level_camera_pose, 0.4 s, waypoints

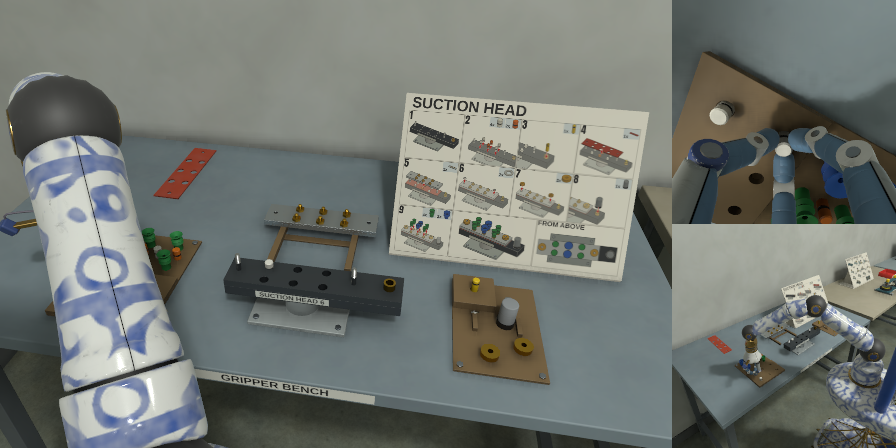R -419 613 691, 1 100 0, 16 0 99, 10, tips 0 -13 147, 11 7 147, -11 7 147. Base. Camera 1494, 1 59 81, 100 -1 0
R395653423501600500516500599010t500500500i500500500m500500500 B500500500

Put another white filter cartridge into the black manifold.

R396646423501600500516500599000t500511494i486492491m514493492
